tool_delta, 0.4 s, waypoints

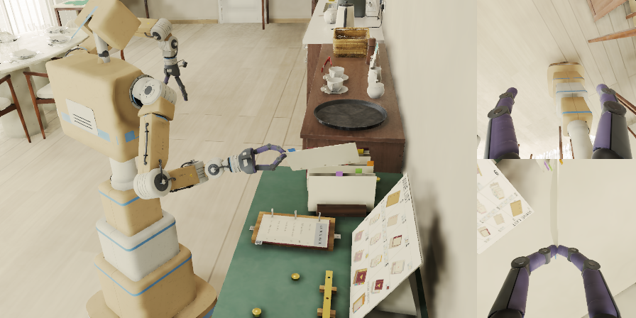R 106 713 1308, 98 -20 -6, -6 -57 82, 0, tips 0 -5 145, 0 7 145. L -333 703 1915, 0 100 0, 74 0 -68, 126, tips 0 75 146, 0 -74 147. Base. Camera 1007, -3 48 88, 100 6 0

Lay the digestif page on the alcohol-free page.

R512406430493498555500t500522487i500468479 L500500500 B500500500
